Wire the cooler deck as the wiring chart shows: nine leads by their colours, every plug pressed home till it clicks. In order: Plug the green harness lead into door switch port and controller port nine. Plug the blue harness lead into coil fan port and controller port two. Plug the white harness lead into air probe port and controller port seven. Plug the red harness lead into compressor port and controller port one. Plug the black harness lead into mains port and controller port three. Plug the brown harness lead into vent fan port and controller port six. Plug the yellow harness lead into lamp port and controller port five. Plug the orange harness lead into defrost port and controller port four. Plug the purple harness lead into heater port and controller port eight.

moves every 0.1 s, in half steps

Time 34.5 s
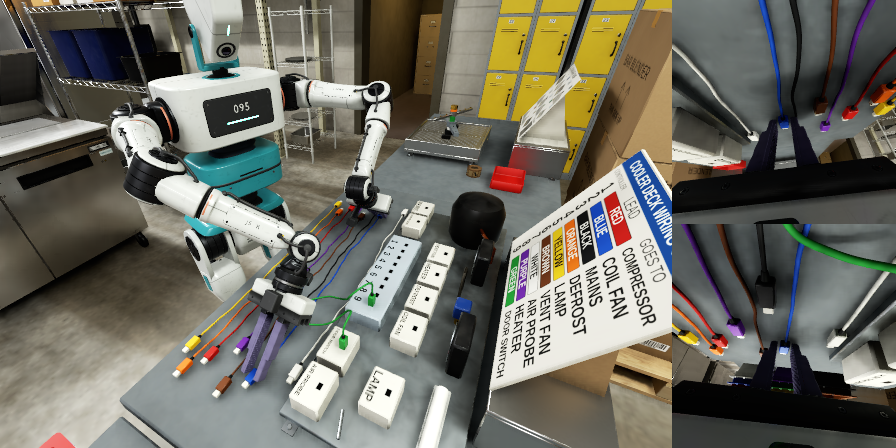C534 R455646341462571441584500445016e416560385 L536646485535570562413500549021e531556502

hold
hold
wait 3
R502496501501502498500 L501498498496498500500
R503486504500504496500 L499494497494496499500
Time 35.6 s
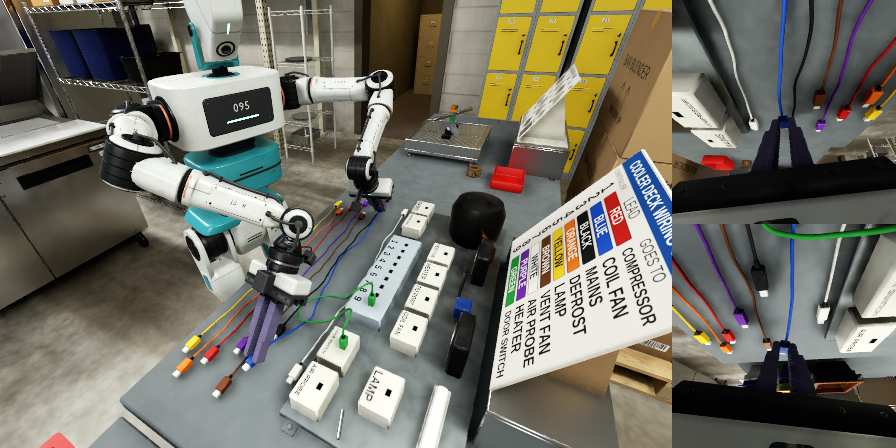C534 R457634344468580449575488435015e410552382 L535638482531579552407513536015e534550509

R526436527509522471500 L493454483471478491500
R531440532509522471500 L494456477471476491500
R536444535509522469500 L493462469472476492500
R540448536508522468500e483472498 L493468465472478492500
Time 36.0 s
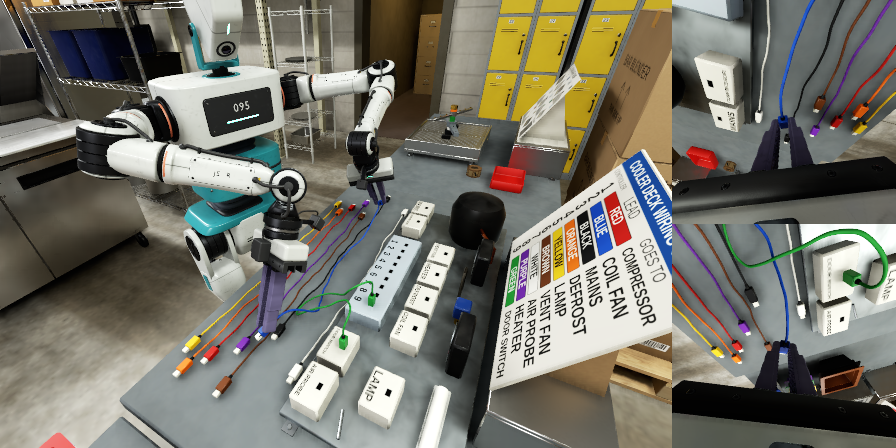C534 R464621351481589458558476422015e404545380 L533629477528588539404524515015e536544517

R543454538507522470500e490474502 L493472458471478491500
R547456540509522471500e496480503 L494474456469478491500
R549460539509522469500 L494478456469478491500
R553466541508522468500 L493482453470478493500
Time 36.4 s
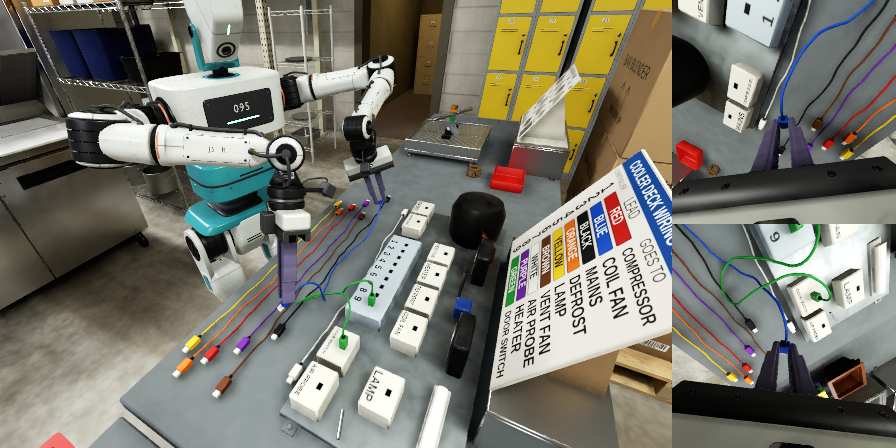C534 R473613358494593465541470414015e403540380 L532624469529592525405531495015e536541520

R556472540507520470500 L494484452470478493500
R560478540507520470500 L494486452471478491500e496486498
R564486538508522468500 L494488452469478491500e496486495
R565490536508522468500 L495488450469478491500e498498495
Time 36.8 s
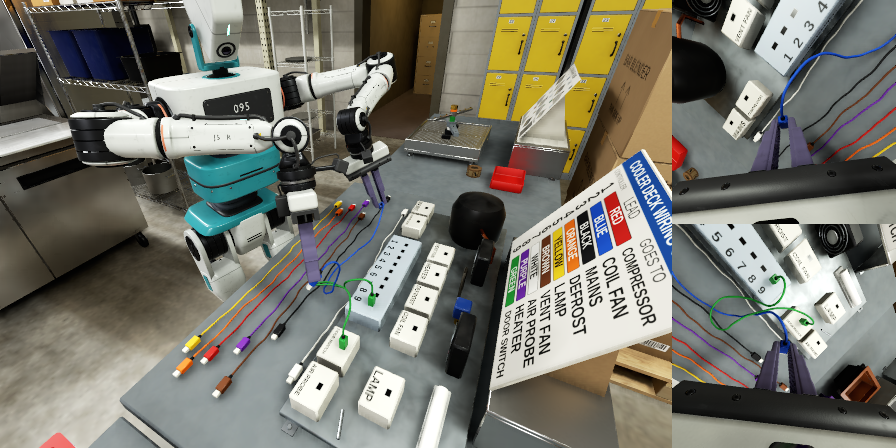C534 R488607368512595470515468406015e404540381 L530620457533594506411533469015e536538520

R567496531509520469500 L495490450469478491500e499502493
R571500524508520468500 L495492450471478491500
R573502511508522468500 L495494450471478491500
R574502500508522468500 L496496451469478491500
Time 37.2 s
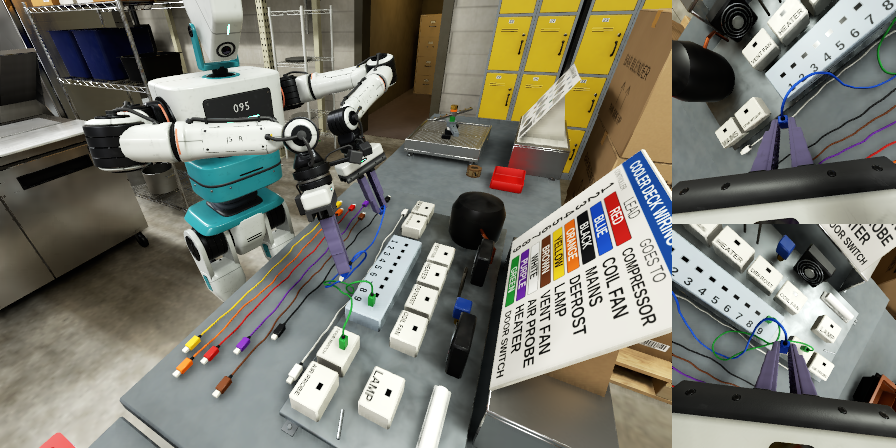C534 R503607372529592472493473404015e408543382 L529619446539592492420530447015e535539518

R574502489508520468500e515516506 L497498449468478492500
R572500479506520467500e515516506 L498500447468478492500
R569502471508522468500e515522506 L502500449471478491500
R567506467508522468500 L503500450471478491500
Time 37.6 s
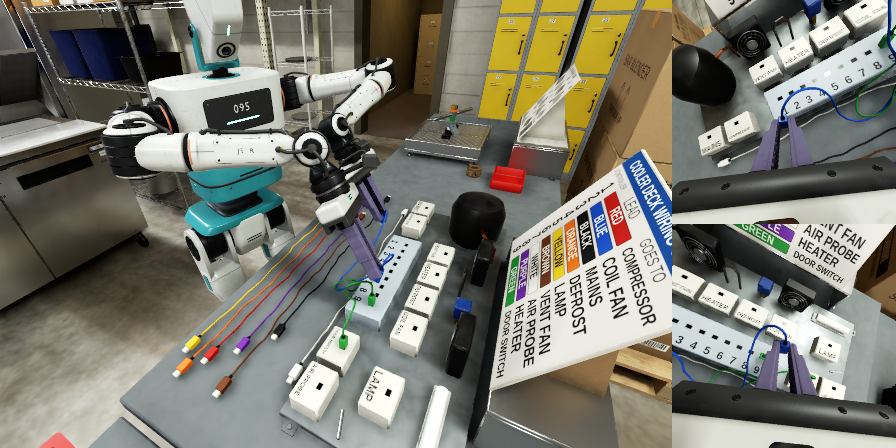C534 R519608367545584471472483406015e413547384 L529618434548585479432520429015e534541513

R564512463506520467500 L510502451469478491500
R564518463506520467500 L515506454469478491500
R555530468507520470500 L526508459471480491500
R545544474505518473500 L534510466472480492500e498518487
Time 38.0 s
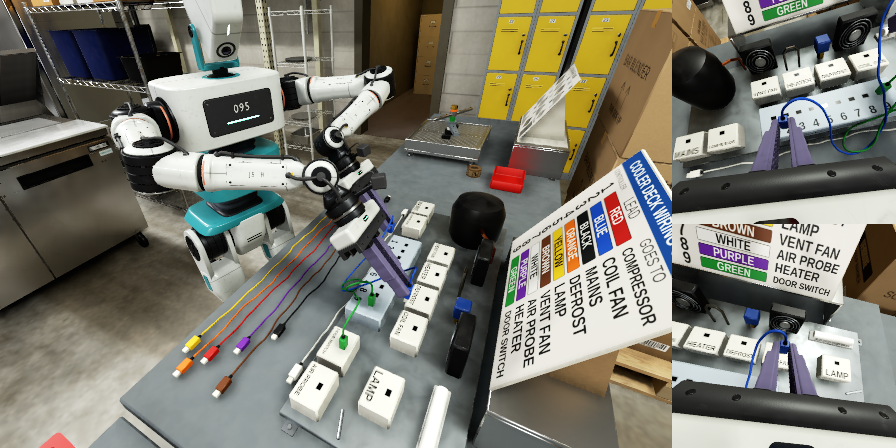C534 R532613360558574468455497411015e417555386 L533620425557576469446506416015e533546507

R533556481501512480500 L536516474479486493500
R520562488501508489500e516534513 L533520479487492495500
R510550494 L525522486
R504532497 L515522492498498499500
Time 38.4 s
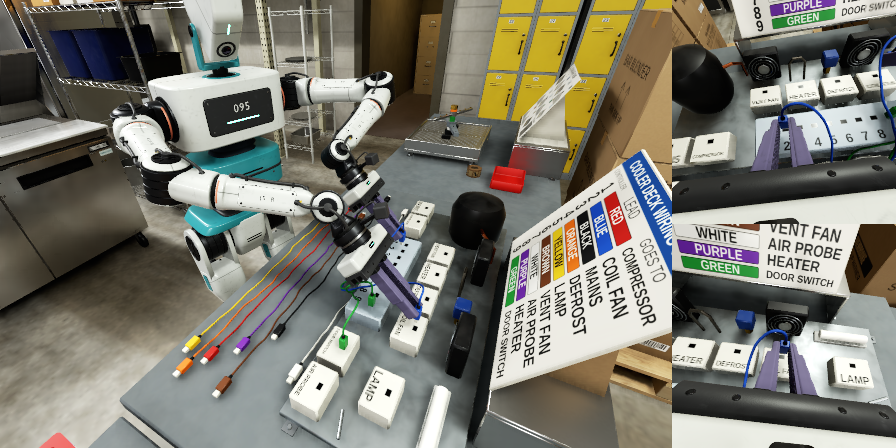C534 R536624358562570465450501413015e420563388 L539624421561572466451500413015e533550506

L508512497
R500504500 L502504501
hold
hold
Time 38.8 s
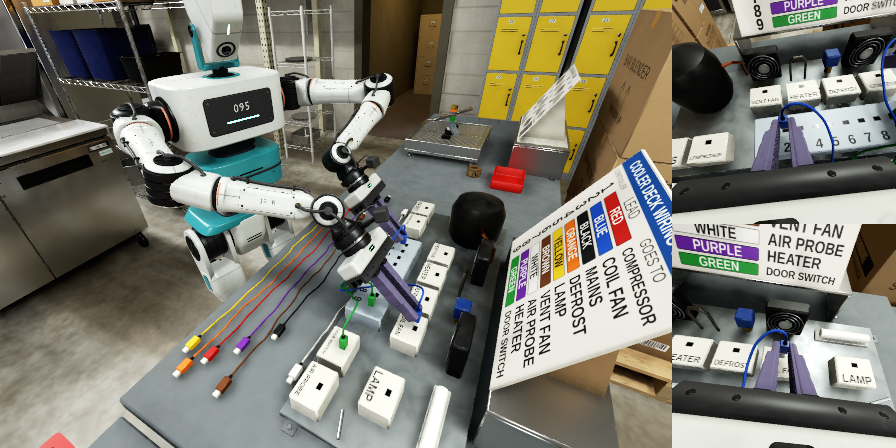C534 R536625358562570465451501413015e421564389 L540625421561572466451500413015e533551505

R497506501 L500504500
R497512501498500499500 L500510500
R499518502 L500518500
R499520502 L500522500
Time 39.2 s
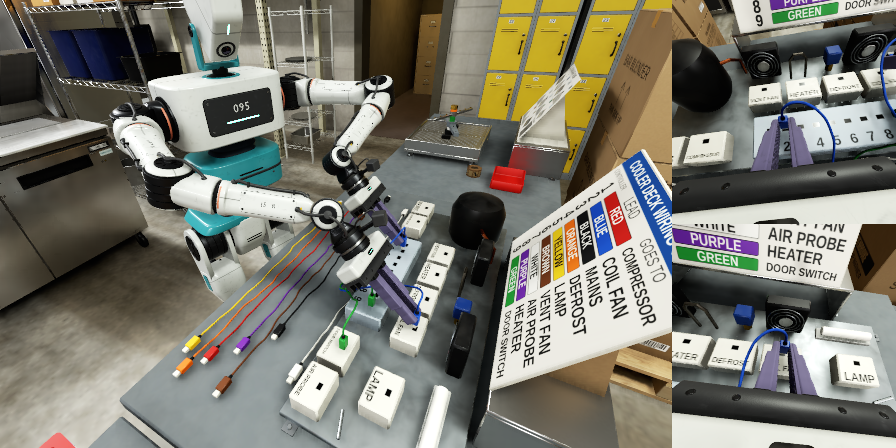C534 R535628358562570465451500413015e420565389 L540628421561572466451500413015e533552505

R500522500 L500522500
R500522500 L500522500
R499524502 L498522499
R500528500 L500528500
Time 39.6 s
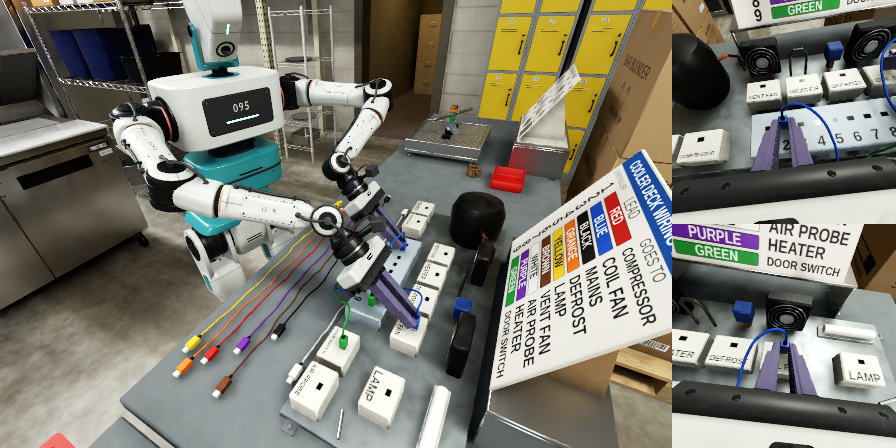C534 R536631358563569464451500413015e421567389 L540631421562570466452500413015e533555505

R498530499 L500528500
R498532499 L500530500
R500532500 L500530500
hold
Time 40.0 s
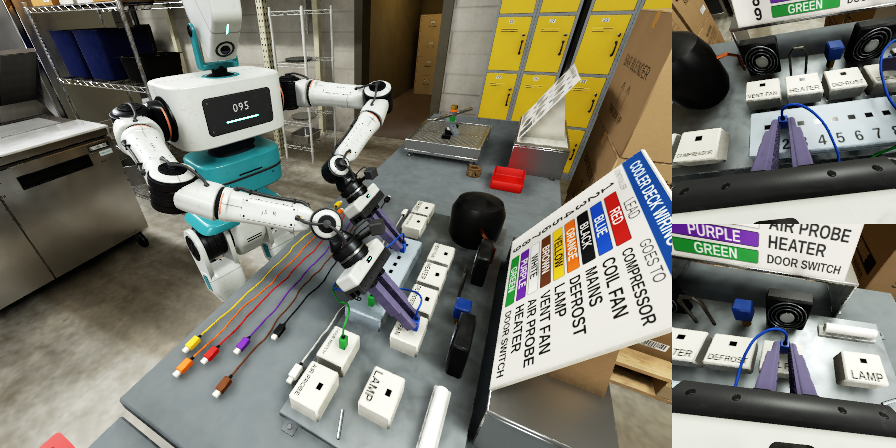C534 R536632358564568464451500413015e421569390 L540632421563570465452500412015e532556504

hold
hold
R498516499 L500514500
R498508499 L500506500e502490501
R498504499 L500502500
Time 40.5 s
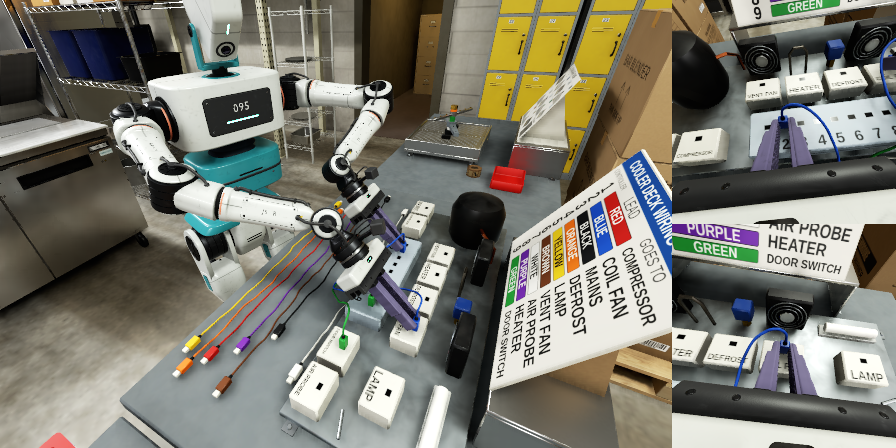C534 R536632358563569464451500413015e421568390 L540632421562570466452500413015e532555504

R498500499502500501510 L500500500503500504510
R498500499502500501503 L500500500502500501503
L499498502
R495496502 L496496503
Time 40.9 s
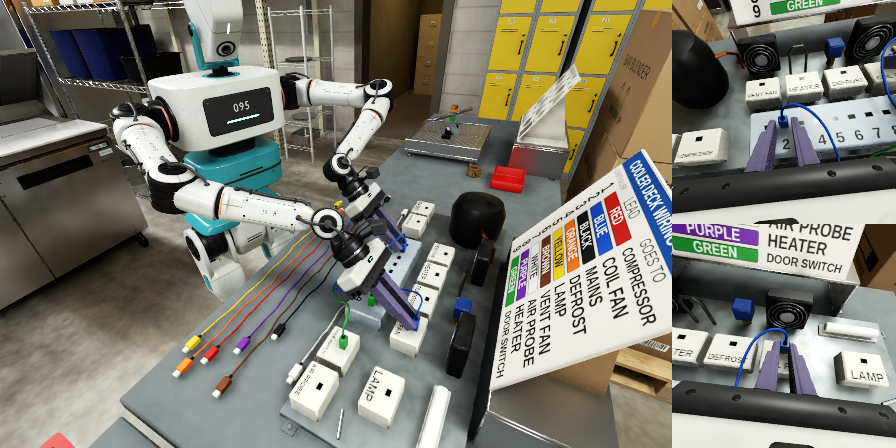C534 R536632358563570465451501413015e421568390 L540632421561572466451500413025e532555504

R490490506 L493490505
R478476511498498504500 L481476510502502501500
R467464519497496505500 L468464517505504503500
R462456521495490513500 L463458519515510506500
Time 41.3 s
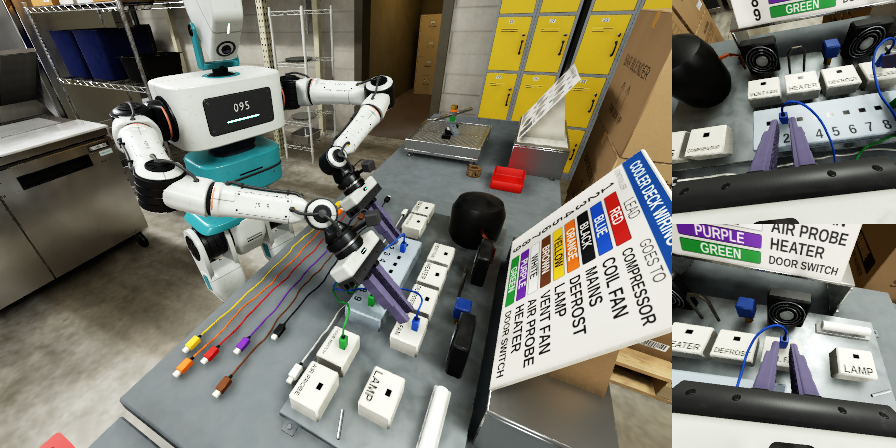C534 R531627360562571465452499412018e416564386 L536627423560573467450501413018e533552506

R461456523494484524500e482450486 L466460518523516508500
R462458521493478530500e493446492 L470462518528520508500e495454502
R462458521492478532505 L471464521529522509505
R462458521492478532500 L473466522531524509500
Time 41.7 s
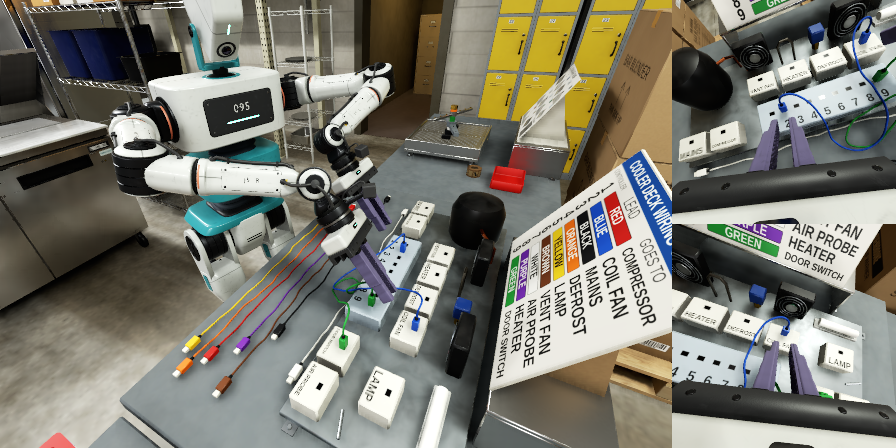C534 R523618365552580469466486407018e413554384 L529619427552581473438514423018e532543507

R463458524492478532500 L478470529531522509500
R461458523492476532500 L490476536531522509500
R460460520492478532500 L498482542531522509500
R460462520491478531500 L510490546529522509500
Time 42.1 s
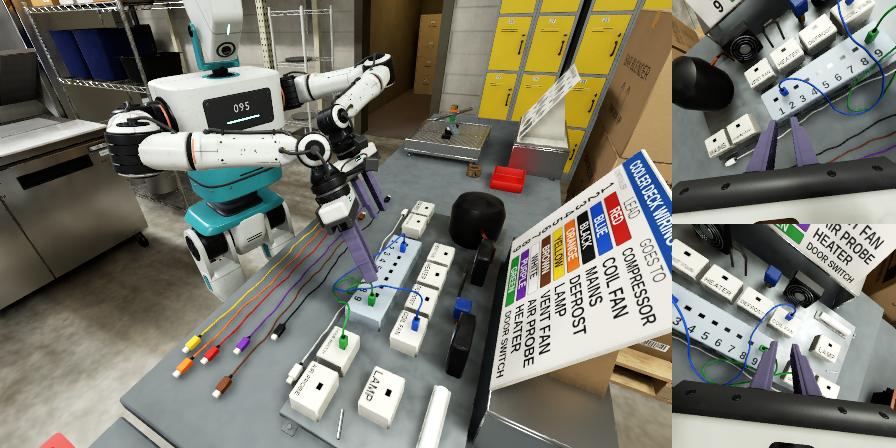C534 R514609369537588471487474404023e414546385 L526613435542590486424526440023e533538510

R460462520491478531500 L519498546529522509500
R457464518492478532500 L522504545531522509500
R452468514492478532490e504462513 L523508543531522509490
R449480507491478531500e502470510 L525510542532522508500
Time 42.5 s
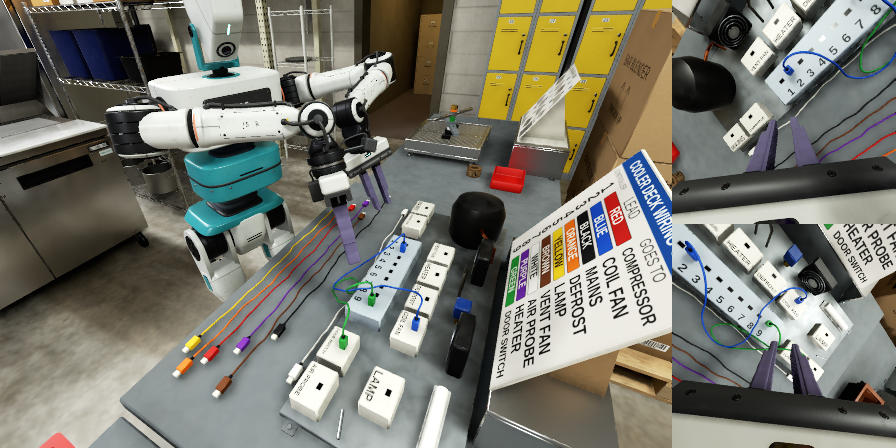C534 R505601373521593470511468406023e416538387 L531613445534594500414532460023e534538514

R446492499491478531500 L527510543530522507500
R449510489493480530500 L528514542529522509500
R456524480492480532500 L526516541531522509500e499500497
R464538474491478531500 L526518541531522509500
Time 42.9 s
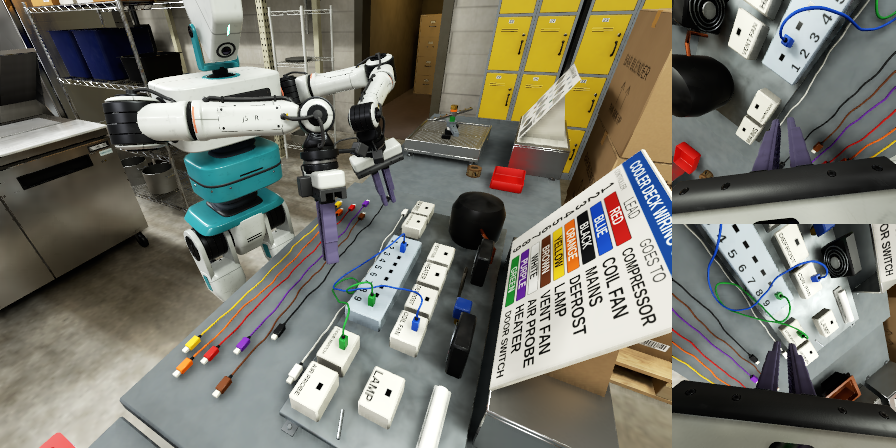C534 R494602371504594466533467412013e416537388 L537616454530594516407532483013e534538515

R470544471491478531500 L524518540529524509500
R477548470491478531500 L523522539529524509500
R480548469491478531500 L523522539530522507500
R482548470491478529500 L521528538530522507500
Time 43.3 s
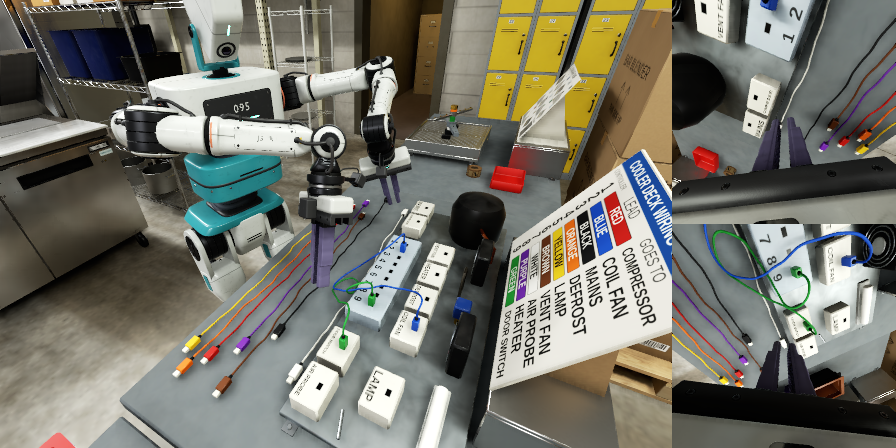C534 R488612365489591460555472422013e421542390 L542621462528590532404527506013e534541513

R482548470491478529500 L520530535529522509500
R481550472491478531500 L520530535529522509500
R481550472491478531500e529526522 L521532533529522509500
R483550473491478529500 L519534533530522507500
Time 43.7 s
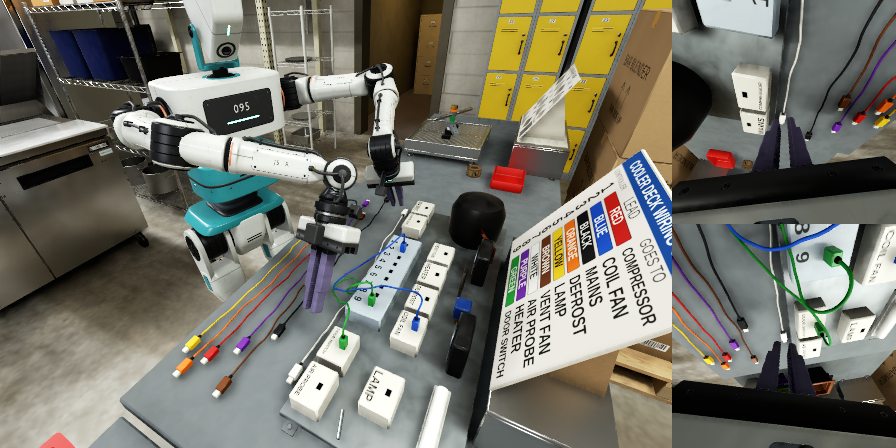C534 R484623359476584451573482434013e427548394 L546628470529583547405517528013e534546509

R484550474490478528500 L517534532530522507500
R486550475490478528500 L516534533529522509500
R488546476491480527500 L516530531528520508500
R490532481494486520500 L512522520518516505500
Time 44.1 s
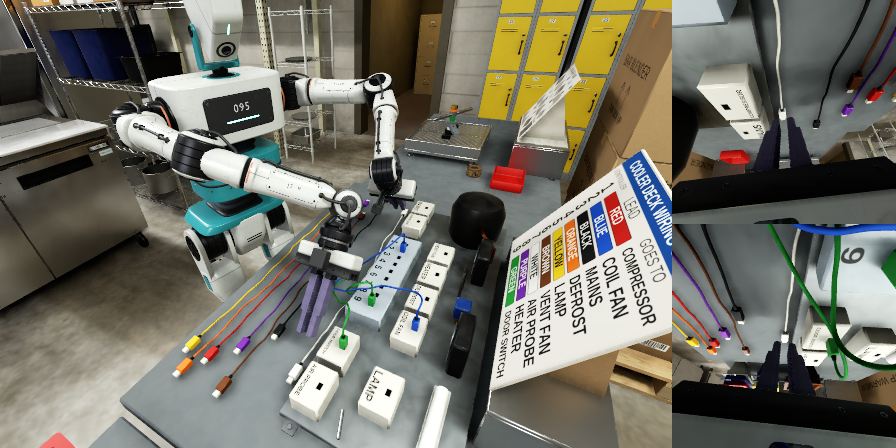C534 R481634353467574441585496447013e433557399 L550635477533573560411503545013e532552504

R493518487496490512500 L506512510510510503500
R497508494497494505500 L503504504
R499504497
L500502500500500500500
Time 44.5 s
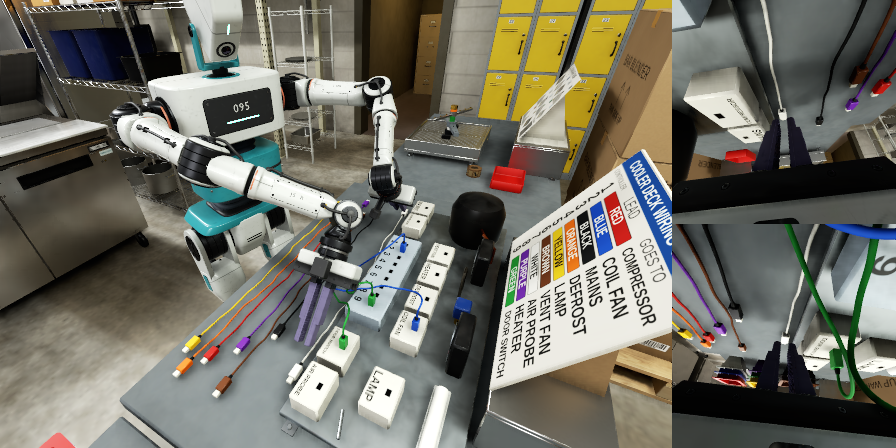C534 R480637351466571438587500451013e434560400 L551636478535571562413500549013e532553503

hold
L499500502
R497508496 L502508505
R494518490 L504516509e500500500
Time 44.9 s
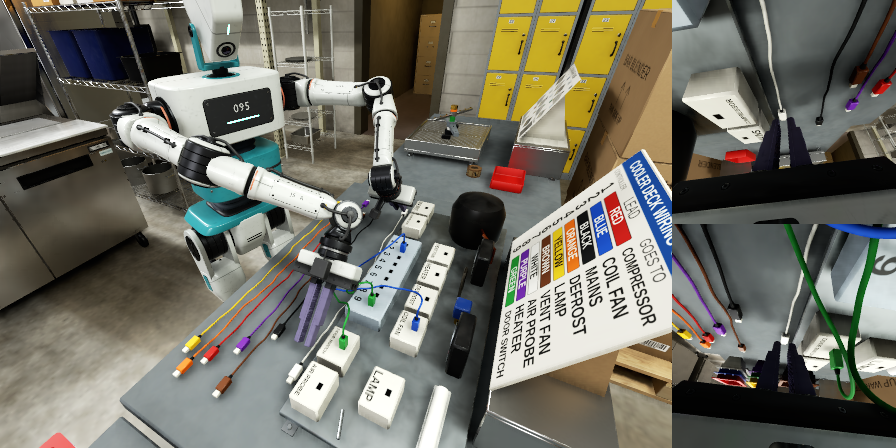C534 R480637351466571438587499451013e434560400 L551637479535571562413500549013e532553503

R489528486 L508528515
R489534483 L509534518
R491534486500498500500 L508534515
R497528494 L505526507
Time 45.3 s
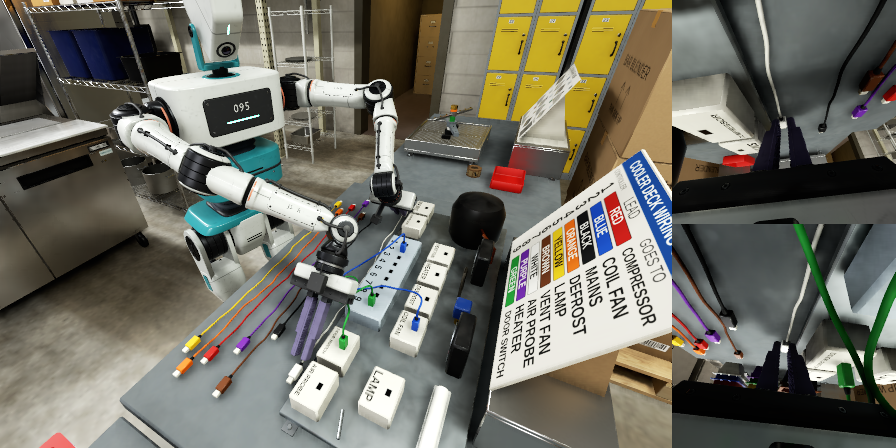C534 R477644348466571438588500452013e433565400 L553644482534571562413500549013e532556504

R499514497 L501516503
R500506500 L500508500
R500502500
hold
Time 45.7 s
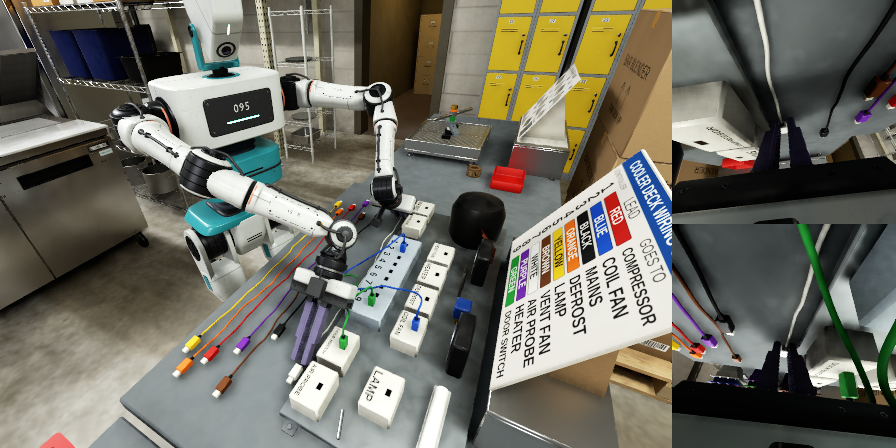C534 R477646348466571438588500452013e433566400 L553646483535571562413500549013e532557504

hold
R500500500500500500487 L500500500500500500487
hold
hold
hold
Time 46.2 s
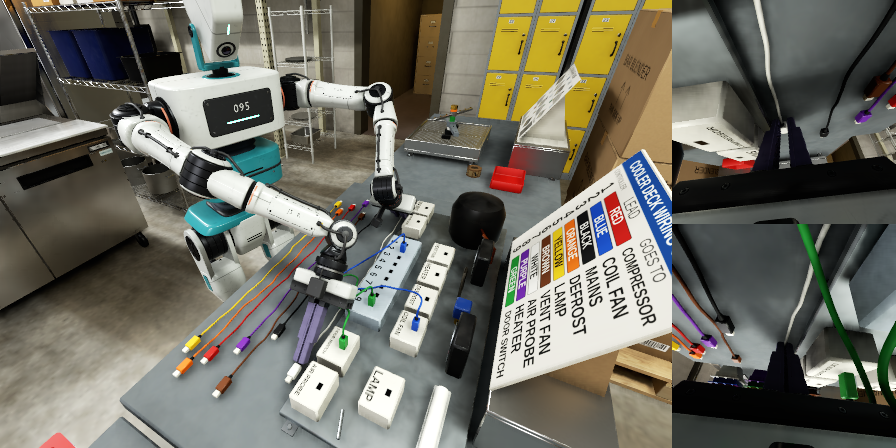C534 R477646348467571438588500452002e433566400 L553646483535571562413500549004e532557504

hold
hold
hold
R496500503 L496500503
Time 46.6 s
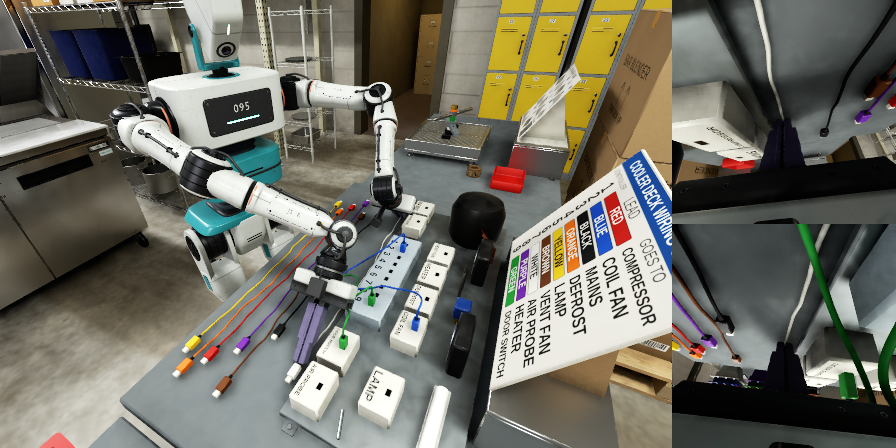C534 R477646348466571438588500452002e433566400 L553646483535571562413500549002e532557504

R491500504 L493500505
R491498504 L494500503
R495500502500500500520 L495500502500500500520
R499500502
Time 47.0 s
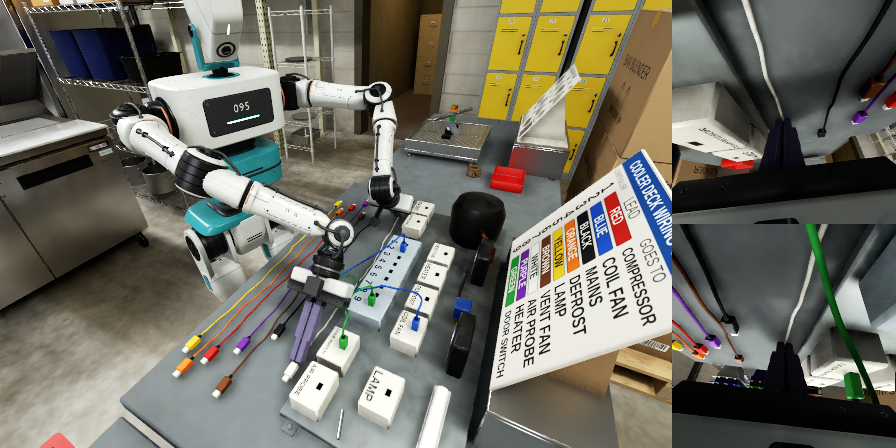C534 R476646348467571438588499452002e431565399 L552646483535571562413500549002e533557504

hold
hold
R500500500
hold
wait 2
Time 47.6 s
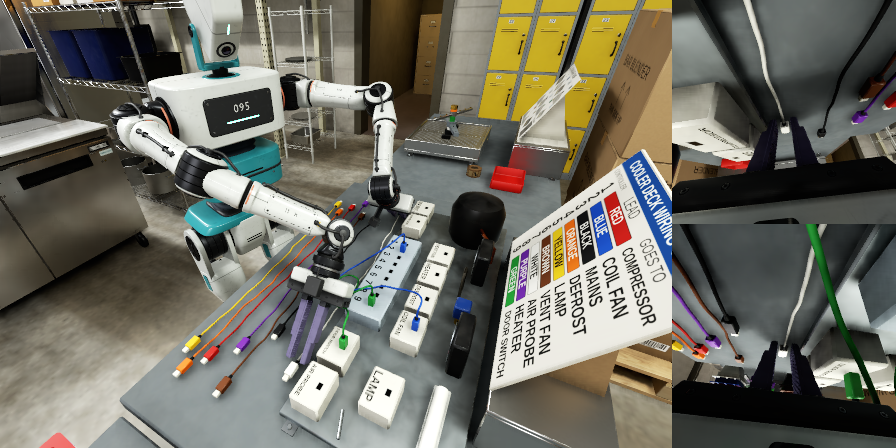C534 R476646348467571438588499452022e431565399 L552646483535571562413500549022e533557504

R497500496 L501500503
R497502494 L503500506
R493502487 L507500513
R489502483 L509500518
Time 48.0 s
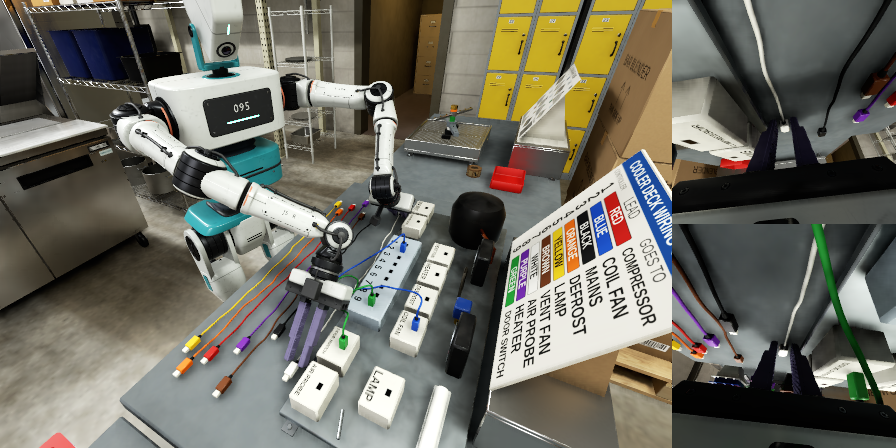C534 R475646346467571438588499452022e431565398 L553646485535571562413500549022e533557506

R490500481 L509500518
R492500485500502500500 L508500515
R496500491
L503500504
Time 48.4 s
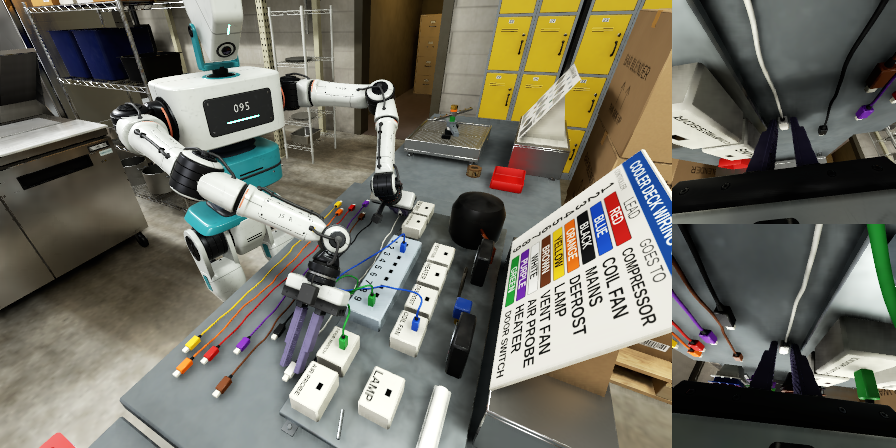C534 R473646344466571438587500451022e430565397 L554646488535571562413500549022e534556509

hold
R500500500500500500478 L500500500500500500478
hold
hold
hold
